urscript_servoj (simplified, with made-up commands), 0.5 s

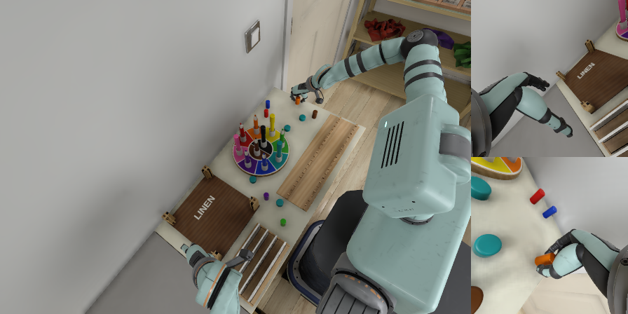R joints 78 90 -96 100 64 -25 44, 543 -425 768, 4 -13 -99, 97 26 0, 12, tips 13 21 104, 13 55 105, 5 37 62. L joints -1 94 39 138 112 -97 80, 396 328 1006, 0 0 -100, -100 0 0, 81, tips 13 10 103, 18 -89 104, 3 -90 105. Torso joints 167. Base. Camera 223 294 1684, 37 -32 -87, -80 -59 -12
right: servoj([1.3588, 1.5752, -1.6783, 1.7438, 1.1184, -0.4385, 0.7700])
right: rq_move(216)
right: set_thumb([0.013, 0.021, 0.104])
right: set_index([0.013, 0.055, 0.105])
right: set_middle([0.005, 0.037, 0.062])
left: servoj([-0.0122, 1.6350, 0.6838, 2.4023, 1.9604, -1.6849, 1.3934])
left: rq_move(0)
left: set_thumb([0.013, 0.010, 0.103])
left: set_index([0.018, -0.089, 0.104])
left: set_middle([0.003, -0.090, 0.105])
set_torso([0.167])
set_base([0.000, 0.000, 0.0000])

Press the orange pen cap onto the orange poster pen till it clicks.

right: servoj([1.3781, 1.5874, -1.6807, 1.7553, 1.1504, -0.4530, 0.7505])
right: rq_move(255)
right: set_thumb([0.013, 0.027, 0.104])
right: set_index([0.013, 0.046, 0.104])
set_base([0.000, 0.000, 0.0002])
